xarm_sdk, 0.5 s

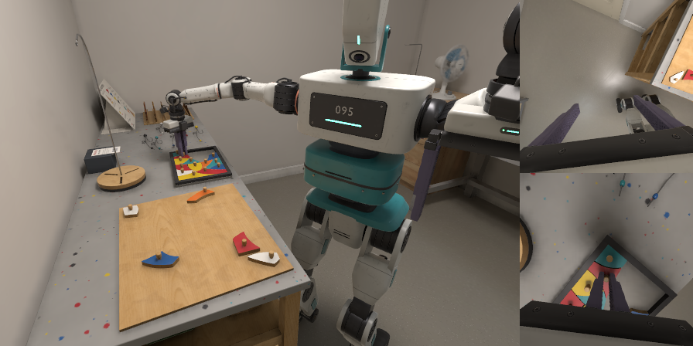R 114 -783 42, 0 0 -100, -100 0 0, 12. L 409 318 310, 0 0 -100, 0 -100 0, 128. Base. Camera 850 295 573, -69 -57 -46, -63 78 -2
right.set_servo_cartesian([113.9, -783.0, 42.0, 179.8, 0.0, -90.0])
right.set_gripper_position(82)
left.set_servo_cartesian([408.6, 317.7, 310.5, 180.0, 0.0, 0.1])
left.set_gripper_position(850)
base.move(0.0, 0.0, 0.0)

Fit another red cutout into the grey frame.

right.set_servo_cartesian([114.7, -782.9, 42.1, 180.2, -0.1, -89.8])
right.set_gripper_position(150)
left.set_servo_cartesian([408.9, 317.3, 310.6, 180.0, 0.0, 0.1])
